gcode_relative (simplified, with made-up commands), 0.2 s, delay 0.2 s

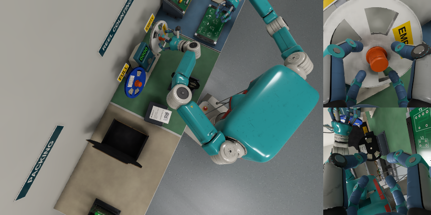R 506 -333 163, 3 95 -32, -83 -15 -53, 46, tips 0 -30 123, 29 0 123, 0 30 123, -30 0 123. L 657 -12 174, 90 9 -43, 23 -93 29, 61, tips 0 37 123, 37 0 123, 0 -37 123, -38 0 123. Base. Camera 292 412 1279, 10 -11 -99, -74 -67 0

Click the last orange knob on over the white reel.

T1 G91 G1 X0.0 Y0.0 Z0.0 A0.0 B0.0 C0.0 S46.4
T2 G91 G1 X-21.9 Y-3.8 Z9.5 A0.0 B0.0 C0.0 S61.2
